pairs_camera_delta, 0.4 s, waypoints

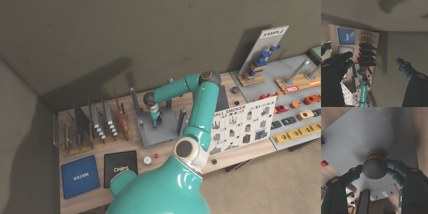R -20 84 1131, 13 52 84, 14 -85 50, 48, tips 0 -33 145, 12 32 146, -12 33 147. L -475 -8 475, -17 13 98, -34 -94 6, 99, tips 0 59 146, 12 -57 146, -12 -57 146. Base. Camera 1109, 1 -51 -86

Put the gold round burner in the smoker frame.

R: position x=+0 y=+1 z=+3 rotation rx=+0.0 ry=+0.0 rz=+0.0 grip=-15 thumb thumb_x=+0 thumb_y=+12 thumb_z=-3 index index_x=+0 index_y=-10 index_z=-2 middle middle_x=+0 middle_y=-10 middle_z=-2 | L: position x=+0 y=+0 z=+0 grip=+1 thumb thumb_x=+0 thumb_y=+0 thumb_z=+0 index index_x=+0 index_y=+0 index_z=+0 middle middle_x=+0 middle_y=+0 middle_z=+0 | base forward=+0 left=+0 turn_left=+0.0
